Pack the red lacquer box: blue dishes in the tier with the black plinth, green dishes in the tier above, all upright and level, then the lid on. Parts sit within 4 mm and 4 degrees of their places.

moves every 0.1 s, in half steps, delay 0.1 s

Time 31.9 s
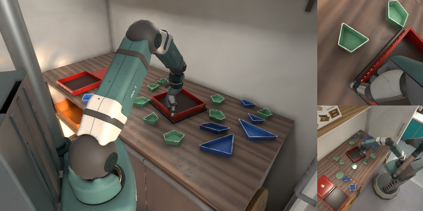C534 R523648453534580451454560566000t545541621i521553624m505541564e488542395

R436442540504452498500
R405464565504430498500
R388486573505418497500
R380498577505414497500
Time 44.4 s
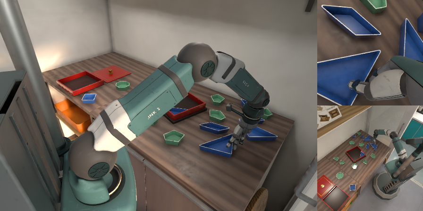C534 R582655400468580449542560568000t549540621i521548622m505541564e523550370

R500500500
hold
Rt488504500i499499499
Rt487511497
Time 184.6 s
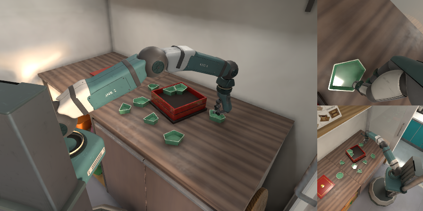C534 R568645451457580542557560444000t541545621i521552623m505540564e494564405

hold
hold
R500500500
R500504500
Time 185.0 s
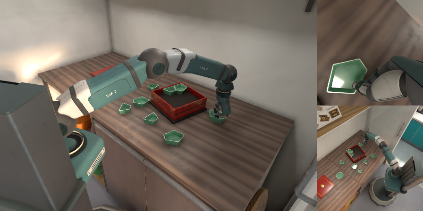C534 R568648451457580542557560444000t541545621i521552623m505540564e495565405

R500516500
R500530500
R500536500
R500532500
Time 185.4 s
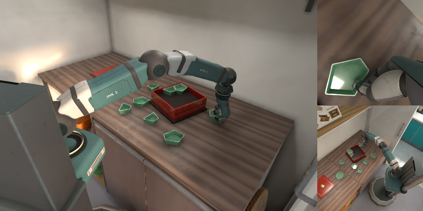C534 R568653451457580542557560444000t541545621i521552623m505540564e495566405

R498520499
hold
hold
hold
Rt490507498i500495498
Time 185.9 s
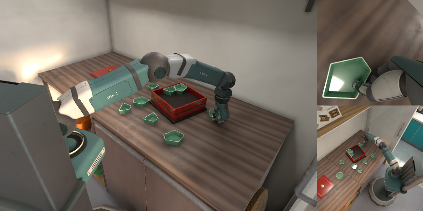C534 R568656451457580542557560444000t541545621i521552623m505540564e496568406

Rt490508498
Rt490510497
Rt491511495i500496498
Rt491512495i499494497
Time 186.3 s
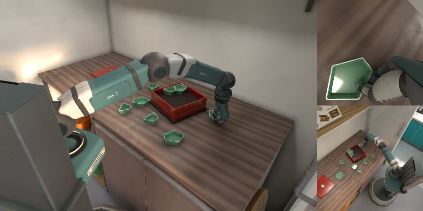C534 R568656451457580542557560444000t535549620i521550622m505540564e496568406

Rt491513494i499492497
hold
Ri500493496
Ri500493496
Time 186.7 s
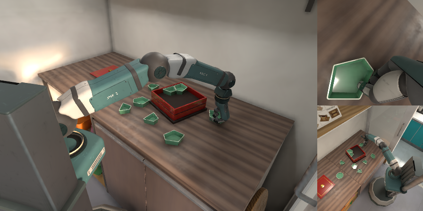C534 R568656451457580542557560444000t533551619i520550623m505540564e496568406

hold
hold
R500478500
R500452500
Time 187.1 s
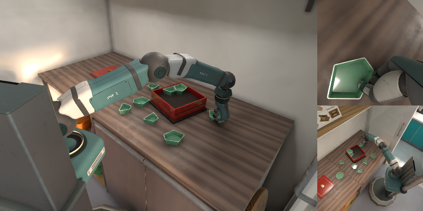C534 R568656451457580542557560444000t533551619i520550622m505540564e496568406

R500418500
R496394502
R477390512500492500500
R450402523500482500500
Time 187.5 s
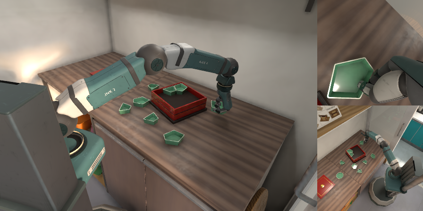C534 R568641451457580542557560444000t533552619i520550622m505540564e493561404

R419438539499472502500
R400472550499466502500
R389492556499462502500
R387498555499460502500
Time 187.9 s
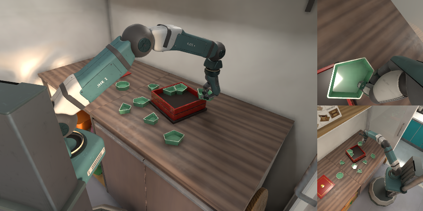C534 R550627459449580532567560457000t533552619i520550622m505540564e483547406

R387498555499458502500
R390500555499458502500
R390500555500458500500
R393500554500458500500
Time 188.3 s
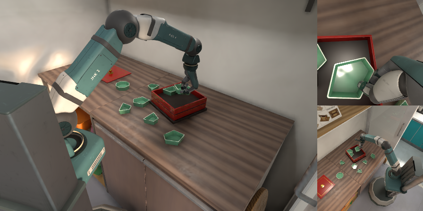C534 R526627470441580516576561478000t533552619i520550622m505540564e471538410

R404504551499462502500
R423512540499470502500
R455524523500482500500
R484530507
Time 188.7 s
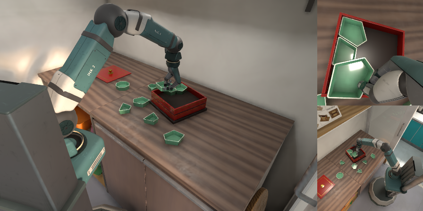C534 R507629479439579500579561498000t533552619i520550622m505540564e463535414

R500522500
R503508500
hold
hold
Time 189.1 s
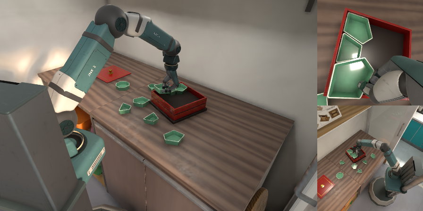C534 R507632479439579500579561499000t533552619i520550622m505540564e463536416

R497508500505502497500t495507497i500495498
R493518502508504494500
R494524501
R497526500
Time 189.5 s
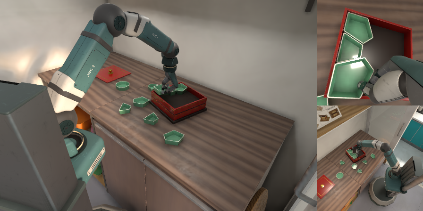C534 R506635480441581503581559499000t533552619i519550622m505540564e462535415

R500530500
R500528500501500498500t497504499i500497499
R501522498
R503516497
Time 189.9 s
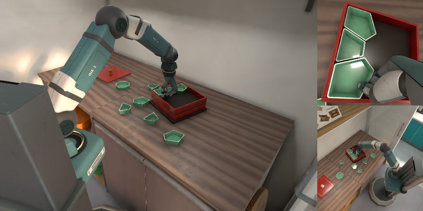C534 R506640480442581503581558500000t533551619i519551622m505540564e463536416

R503510497500502500500
hold
hold
Rt502495502i500499500
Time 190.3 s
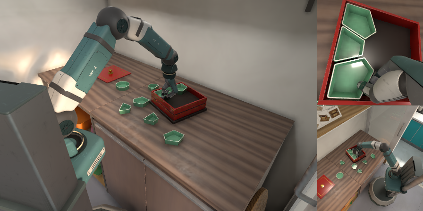C534 R506643479442581504581558499000t534551619i519551622m505540564e463537417

Ri500499500
Rt502495502i500500499
Rt502496501i500501500
hold
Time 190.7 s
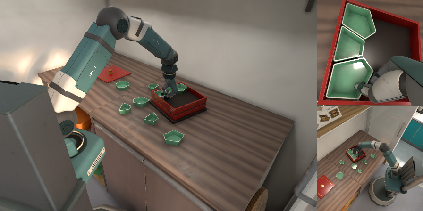C534 R506643479442581504581558499000t536546621i519550622m505540564e463537417

Rt502500499
Rt502502499
Rt502502499
Rt502501499
Rt502501500
Rt502500500
Rt502500500
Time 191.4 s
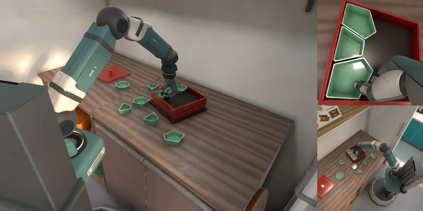C534 R506643479442581504581558499000t541547620i519551622m505540564e463537417

R498496499t506500498
R498474499
R496450492500502500500i500499500
R482440462500514500500
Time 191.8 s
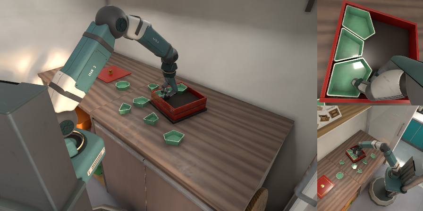C534 R506639479442581504581558499000t546547619i519551623m505540564e463536416

R464444427499528502500t497499501
R447464397497538503500t496499502
R437488381497546503500t495499502
R435508374497550503500t497499501
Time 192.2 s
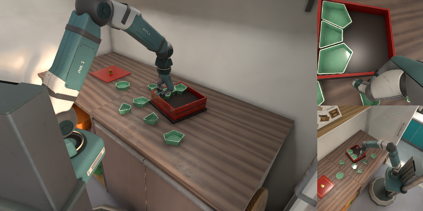C534 R498630463443581516579559482000t544546620i519550622m505540564e454524404

R439524382496546505500
R458558419497532503500t499499500
R479588462497516503500
R495584488
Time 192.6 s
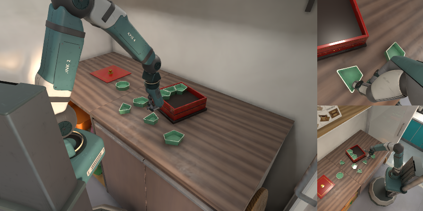C534 R488638444449580531570560460000t541545621i519550622m505540564e446517392

R498556496
R497526497
hold
R500502500
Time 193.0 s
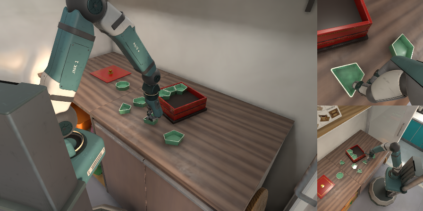C534 R487648443448580531569560459000t541545621i519550622m505540564e452521397

hold
R500502500
R500516500
R500530500
R500536500
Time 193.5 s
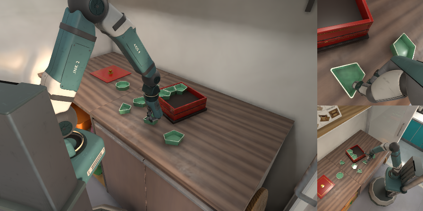C534 R487650443448580531569560459000t541545621i519550622m505540564e452521398

R502534501
R500520500
hold
hold
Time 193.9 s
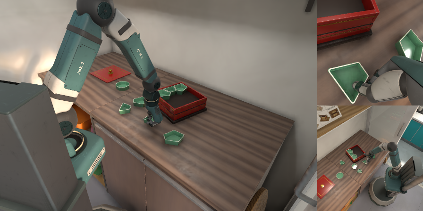C534 R487656443448580531569560459000t541545621i519550622m505540564e456524401

hold
Rt495502500i501498499
Rt490508498i501497499
Rt491510497
Rt491513495
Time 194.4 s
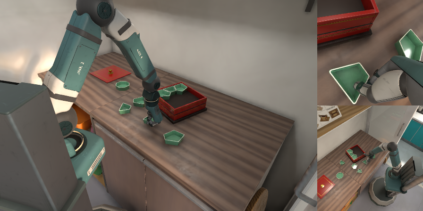C534 R487656443448580531569560459000t536547620i520549622m505540564e456524401

Rt492513494i501497498
Rt492513494i500495498
Rt492513494i500494497
Rt493510496i500495498
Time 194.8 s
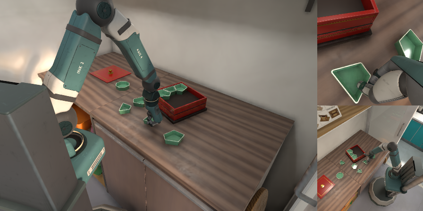C534 R487656443448580531569560459000t534550619i521550622m505540564e456524401

hold
hold
R500478500
R502452501
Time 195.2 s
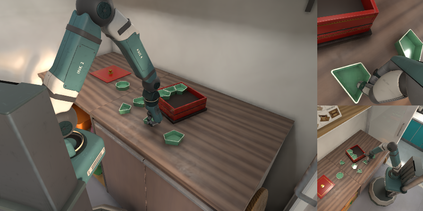C534 R487656443448580531569560459000t534550619i521550622m505540564e456524401

R502418501
R503394503500496500500
R518388512500480500500
R537402528500460500500
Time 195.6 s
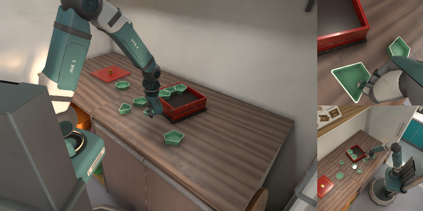C534 R488641443448580531569560460000t534551619i521550622m505540564e448518393

R556440546500438500500
R566476555500426500500
R571496558500420500500
R573500560500416500500
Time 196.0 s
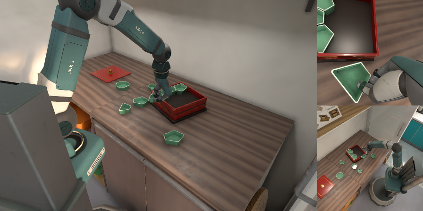C534 R497627450441580508579560490000t534551619i521550622m505540564e450519395

R571502561501414498500
R568502562501418498500
R559508557501426498500
R547514547501438498500
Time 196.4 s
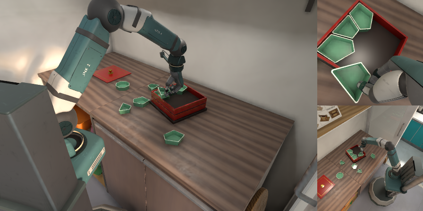C534 R512627462447580473571560536000t534551619i521550622m505540564e463530407

R528524526501462498500
R511530509
R502522501
hold
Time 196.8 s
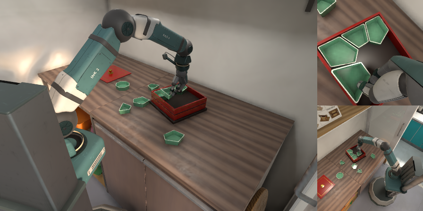C534 R520631468457580458557560556000t534551619i521550622m505540564e468538414

hold
hold
R500514497501504498500
R498528496503508497500
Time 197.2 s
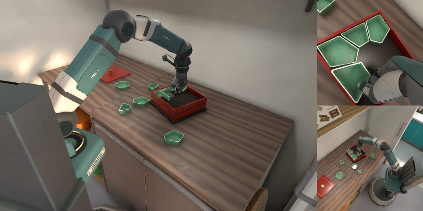C534 R519633468457581459558559556000t534551619i521550622m505540564e469539414

R498536496
R498534499t496506498i500497499
R499530502
R497524503
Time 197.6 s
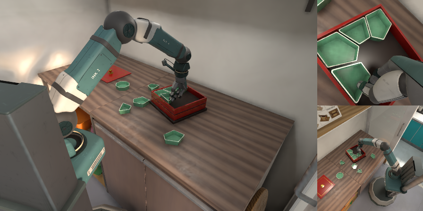C534 R519639467457581461560558555000t534551619i521550623m505540564e469540414

R497514503
hold
R500500500
hold
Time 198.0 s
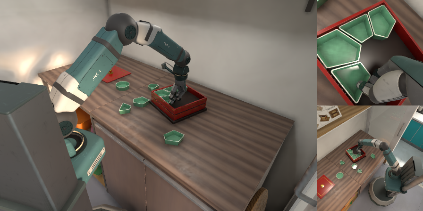C534 R519642468457581461560558555000t535551619i521551623m505540564e470541415

Rt502495502i500499500
Ri500499500
Rt502495502i500501500
Rt502495501i500501500
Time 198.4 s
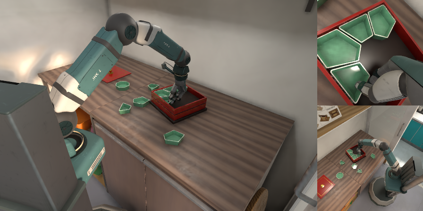C534 R519642468457582461560558555000t537548621i521550623m505540564e470541415

Rt503496501
Rt503499500
Rt503501499
Rt503501499
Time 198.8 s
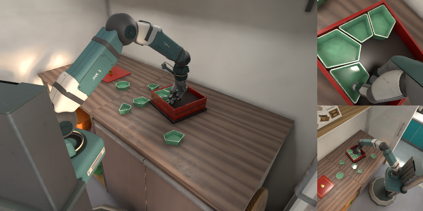C534 R519642468457582461560558555000t540543622i521551623m505540564e470541415

Rt503501499
Rt503501499
Rt503501499
Rt503500499
hold
R500496500
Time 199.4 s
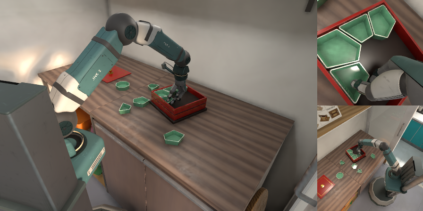C534 R519642468457582461560558555000t546545620i521551623m505540564e470541415

R501474498t501500500
R497450497
R466440500500492500500
R427446504499482502500t497500501
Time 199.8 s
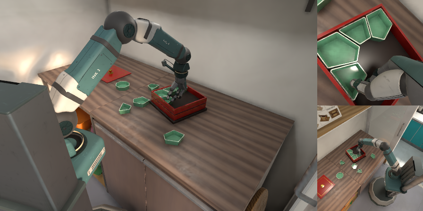C534 R519637467457582461561558555000t547544620i521551623m505540564e469539414

R390466511499472502500t495500501
R370486513499466502500t495500501
R362498513497462503500
R362502513496460502500t498500500
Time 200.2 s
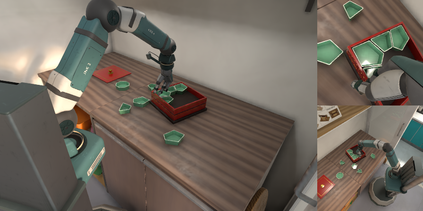C534 R499630469465581454550558564000t543545621i521551623m505540564e456529411

R364512515499460502500
R375526514499462502500
R414558510499474502500
R458586504499488502500
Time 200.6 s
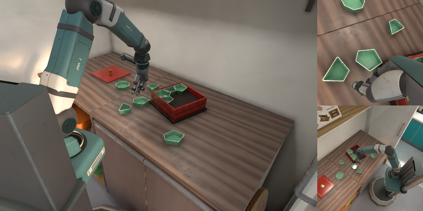C534 R475631471477581446532559574000t541545621i521551623m505540564e444524411

R489582501
R497558500
R498528499
R500510500
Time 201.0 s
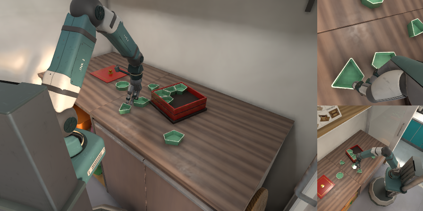C534 R466647472481580443525560576000t541545621i521551623m505540564e445529418

hold
hold
R504514501500502500500
R507530501
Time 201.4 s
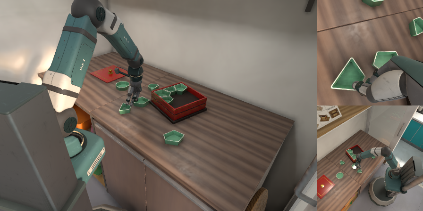C534 R466649472481580443525560576000t541545621i521551623m505540564e445530419

R504538501500502500500
R503534500
R500520500
hold
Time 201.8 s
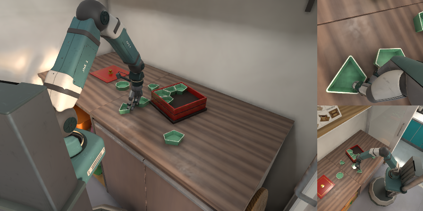C534 R467656472481580443526560576000t541545621i521551623m505540564e447533422

hold
hold
Rt490508498i500497499
hold
Rt491510497i500497499
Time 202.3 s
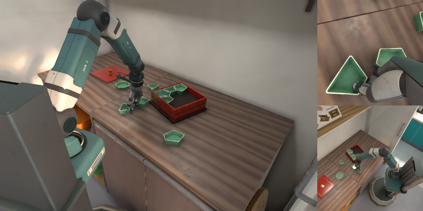C534 R467656472481580443526560576000t541545621i521551623m505540564e447533423

Rt491510496i500496498
Rt492512495i499494497
Rt492513495i499493497
Rt492512495
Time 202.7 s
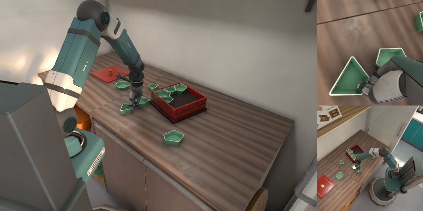C534 R467656472481580443526560576000t534550620i521550622m505540564e447533422

hold
Rt493511495
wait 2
R500476500
R500448500
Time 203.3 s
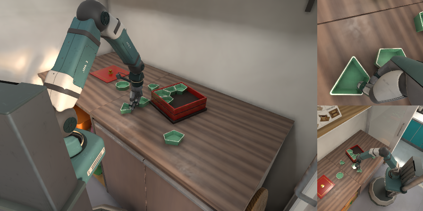C534 R467656472481580443526560576000t533551620i520550623m505540564e447533422

R501410498500502500500
R507386501500508500500
R535386505500536500500
R563408508499568502500
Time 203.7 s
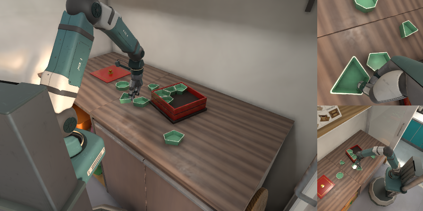C534 R468636472478581445530559575000t533551619i520550623m505540564e444526414

R586448512497592503500
R597480515497604503500
R599498515499606502500
R598502516500606500500
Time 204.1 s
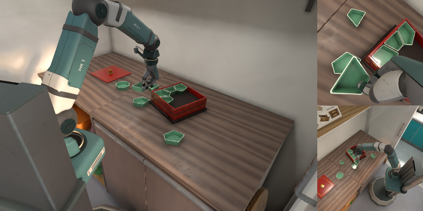C534 R483627475451580465565560546000t533551619i520550623m505540564e449526411

R597502518498604499500
R596502522497602500500
R597502523498600499500
R598502526498598499500
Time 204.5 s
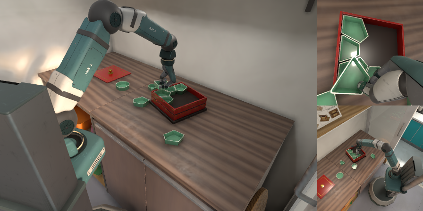C534 R505627481440579512577561481000t533551619i520550623m505540564e459532414

R596500528498596499500
R595502529498594499500
R588506526498586499500
R575512523498574499500
